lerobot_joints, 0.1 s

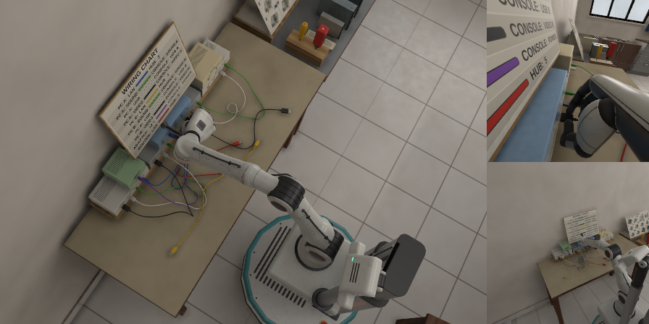R joints -1 30 84 -74 71 115, 772 -157 61, 44 -14 -89, -15 -98 8, 4, tips 20 48 153, 25 83 157, 9 64 89, -14 61 80, -31 59 72. Torso joints 375. Base. Camera 233 501 1973, 13 -31 -94, -85 -52 6
{"j1.pos": -1.1, "j2.pos": 29.7, "j3.pos": 84.1, "j4.pos": -74.3, "j5.pos": 71.1, "j6.pos": 114.8, "grip.pos": 3, "thumb_x.pos": 19.5, "thumb_y.pos": 48.4, "thumb_z.pos": 153.4, "index_x.pos": 25.3, "index_y.pos": 83.2, "index_z.pos": 157.4, "middle_x.pos": 9.5, "middle_y.pos": 63.7, "middle_z.pos": 89.0, "ring_x.pos": -14.4, "ring_y.pos": 61.0, "ring_z.pos": 79.6, "little_x.pos": -31.1, "little_y.pos": 59.2, "little_z.pos": 72.3, "t1.pos": 374.7, "forward.pos": 0.0, "left.pos": 0.0, "turn_left.pos": 0.0}

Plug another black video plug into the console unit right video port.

{"j1.pos": -1.6, "j2.pos": 31.6, "j3.pos": 82.0, "j4.pos": -75.9, "j5.pos": 73.0, "j6.pos": 115.3, "grip.pos": 0, "thumb_x.pos": 28.2, "thumb_y.pos": 76.3, "thumb_z.pos": 138.2, "index_x.pos": 32.0, "index_y.pos": 53.6, "index_z.pos": 137.9, "middle_x.pos": 9.5, "middle_y.pos": 63.7, "middle_z.pos": 88.9, "ring_x.pos": -14.7, "ring_y.pos": 61.3, "ring_z.pos": 78.6, "little_x.pos": -30.6, "little_y.pos": 58.9, "little_z.pos": 73.2, "t1.pos": 374.6, "forward.pos": 0.2, "left.pos": 0.0, "turn_left.pos": 0.0}
